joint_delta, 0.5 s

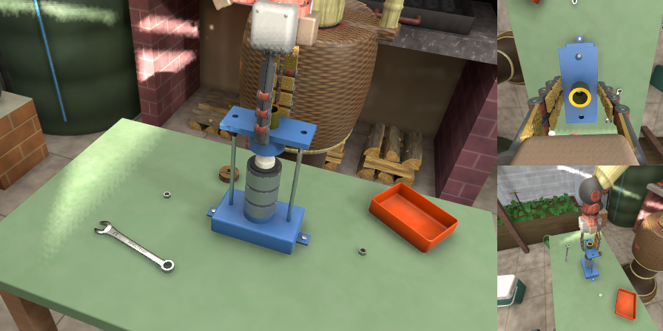R joints -13 14 30 86 0 51 -84, 603 133 228, -1 0 -100, 99 12 -1, 57. Torso joints 258. Camera 1091 317 547, -72 -31 -62, -44 89 6

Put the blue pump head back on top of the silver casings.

R499502500499500499501489
